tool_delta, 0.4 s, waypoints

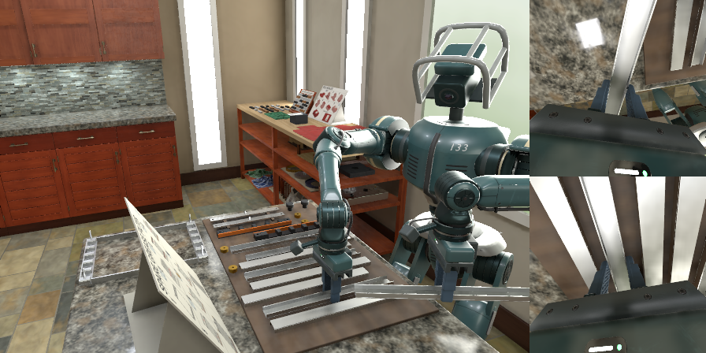R 141 587 809, 0 100 0, -33 0 94, 30. L 336 478 658, 0 100 0, 10 0 100, 29. Base. Camera 1524, -1 33 94, 100 3 0

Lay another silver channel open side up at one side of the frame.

R500500488500500500471 L500500500500500500471 B500500500
